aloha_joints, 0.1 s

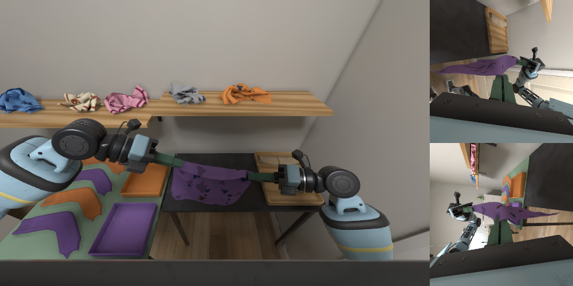R joints 16 23 -2 128 85 -76 27, 368 -116 305, 24 93 -28, 30 -35 -89, 2. L joints 58 55 -41 130 95 -60 49, 368 105 370, 15 -81 -57, -31 -58 75, 2. Torso joints 508. Base. Head 0 42. Camera 110 0 679, 74 0 -67, 0 -100 0
[1.019, 0.959, -0.718, 2.273, 1.664, -1.052, 0.848, 0.02, 0.276, 0.399, -0.028, 2.237, 1.484, -1.328, 0.471, 0.02, 0.508, 0.000, 0.000, 0.000, 0.001, 0.733]

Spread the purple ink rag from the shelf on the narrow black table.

[0.974, 0.995, -0.726, 2.283, 1.657, -1.034, 0.914, 0.03, 0.336, 0.433, -0.078, 2.252, 1.437, -1.382, 0.648, 0.03, 0.508, 0.000, 0.000, 0.000, 0.001, 0.733]
